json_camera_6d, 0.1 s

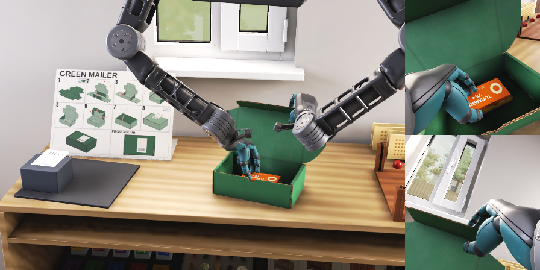R 266 -64 1782, -13 22 97, 25 -94 25, 31, tips 16 24 124, 25 70 125, 7 70 125, -10 42 59. L 148 113 1831, 26 93 27, -38 36 -85, 38, tips 15 -20 124, 23 -74 125, 6 -73 124, -10 -41 66. Base. Camera 867, 1 -92 -38
{"right": {"position": [0.266, -0.064, 1.782], "rotation": [-0.961, -0.270, -0.067, 0.246, -0.938, 0.245], "gripper": 0.031, "thumb": [0.016, 0.024, 0.124], "index": [0.025, 0.070, 0.125], "middle": [0.007, 0.070, 0.125], "ring": [-0.010, 0.042, 0.059]}, "left": {"position": [0.148, 0.113, 1.831], "rotation": [0.887, -0.112, -0.448, -0.385, 0.356, -0.851], "gripper": 0.038, "thumb": [0.015, -0.020, 0.124], "index": [0.023, -0.074, 0.125], "middle": [0.006, -0.073, 0.124], "ring": [-0.010, -0.041, 0.066]}, "base": [0.000, 0.000, 0.000]}

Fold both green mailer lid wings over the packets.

{"right": {"position": [0.262, -0.069, 1.757], "rotation": [-0.956, -0.289, -0.059, 0.260, -0.921, 0.292], "gripper": 0.043, "thumb": [0.015, 0.019, 0.124], "index": [0.024, 0.076, 0.125], "middle": [0.006, 0.077, 0.125], "ring": [-0.010, 0.041, 0.064]}, "left": {"position": [0.147, 0.115, 1.833], "rotation": [0.888, -0.112, -0.447, -0.384, 0.356, -0.852], "gripper": 0.043, "thumb": [0.015, -0.020, 0.124], "index": [0.023, -0.074, 0.125], "middle": [0.006, -0.081, 0.126], "ring": [-0.010, -0.041, 0.065]}, "base": [0.000, 0.000, 0.000]}
